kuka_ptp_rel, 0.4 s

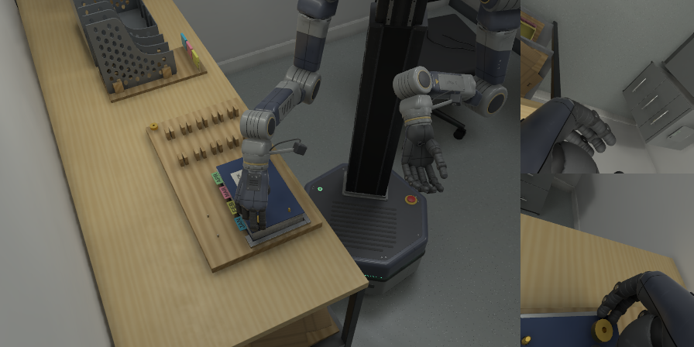R joints 31 16 -16 89 15 -69 -17, 525 -298 840, 0 0 -100, 100 4 0, 30, tips 15 24 125, 24 69 125, 7 70 125, -10 40 66, -22 39 59. L joints 18 8 -68 112 -41 -90 -116, 459 103 980, 94 34 2, -4 6 100, 30, tips 15 -24 124, 21 -69 126, 4 -69 125, -13 -70 122, -28 -72 109. Torso joints 626. Base. Camera 1238 -129 1843, -64 -15 -75, -18 98 -3

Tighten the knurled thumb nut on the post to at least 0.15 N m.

R: PTP_REL {A1 4.99, A2 15.02, A3 -1.90, A4 -19.79, A5 26.32, A6 -16.99, A7 -48.99}
R: GRIP(23.7)
R: SET_thumb({thumb_x -0.1, thumb_y 6.0, thumb_z 0.0})
R: SET_index({index_x 0.0, index_y -4.1, index_z 0.0})
R: SET_middle({middle_x 0.0, middle_y -3.5, middle_z 0.0})
L: GRIP(29.9)
